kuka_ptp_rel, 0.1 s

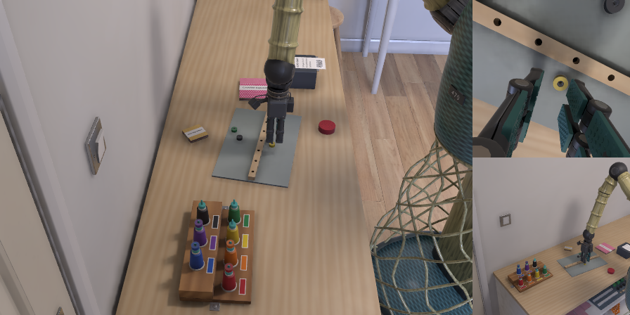R joints 134 18 2 126 -65 -14 74, 568 -289 66, 1 0 -100, -36 -93 -1, 28. Torso joints 692. Base. Camera 1066 863 1080, -23 -71 -67, -95 31 0

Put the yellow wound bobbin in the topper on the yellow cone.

PTP_REL {A1 -0.17, A2 -0.30, A3 -0.36, A4 0.24, A5 -0.75, A6 0.66, A7 0.76}
SET_torso({t1 0.9})
